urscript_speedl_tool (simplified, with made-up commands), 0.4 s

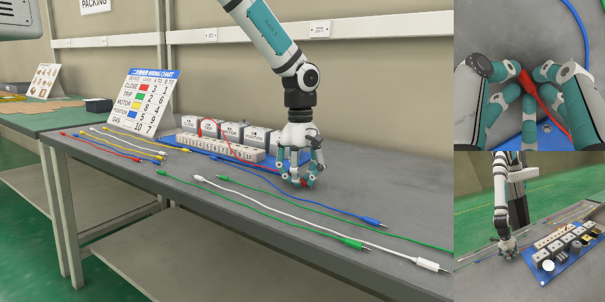R 193 285 707, 6 100 -6, -69 9 72, 31, tips 0 -29 147, 19 -6 147, 13 16 147, -12 16 147, -18 -6 147. Camera 302, 0 29 96, 100 -2 0

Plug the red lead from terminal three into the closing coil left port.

speedl(in_tool([-0.001, 0.000, -0.004, 0.00, 0.00, 0.00]), a=5)
rq_move(239)
set_thumb([0.000, 0.001, -0.003])
set_index([-0.014, 0.003, 0.001])
set_middle([-0.009, -0.013, 0.001])
set_ring([0.008, -0.011, 0.001])
set_little([0.014, 0.006, 0.001])
